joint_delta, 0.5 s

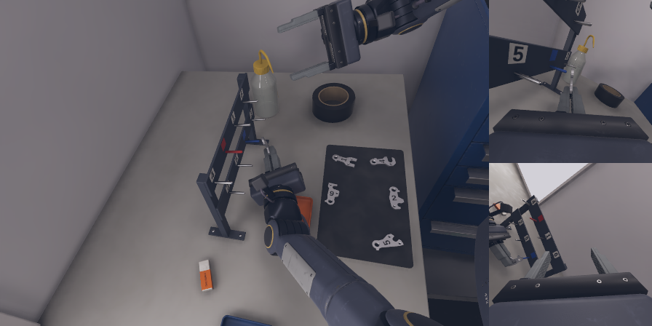R joints 28 14 -24 107 -86 -68 159, 500 -429 296, 93 34 -11, 24 -37 90, 80. L joints -24 94 17 51 101 38 44, 554 -366 73, 21 -98 -5, -93 -22 30, 4. Torso joints 435. Camera 472 96 631, 20 -60 -78, -98 -12 -15

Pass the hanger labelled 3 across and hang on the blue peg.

L490525480432461505568497
